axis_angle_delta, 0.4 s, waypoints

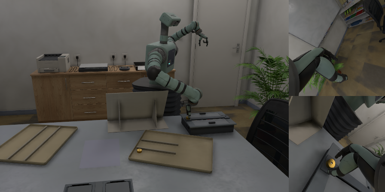R 327 -364 106, 0 0 -100, -40 91 0, 24, tips 13 14 105, 13 64 106, 5 36 62. L 261 462 489, 0 0 -100, -100 0 0, 34, tips 12 -7 105, 12 -72 105, 5 -37 62. Base. Camera 632 -1883 742, -36 88 -31, 92 38 0

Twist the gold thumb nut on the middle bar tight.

right position: -0.1 0.1 -1.3; rotation: -0.45 0.17 -0.88 0.1; gripper: 2.4; thumb: 0.0 0.0 0.0; index: 0.0 0.0 0.0; middle: 0.0 0.0 -0.1
left position: 0.0 0.0 0.0; gripper: 3.4; thumb: 0.0 0.1 0.0; index: 0.0 -0.1 0.0; middle: 0.0 0.0 0.0
base: 0.0 0.0 0.0
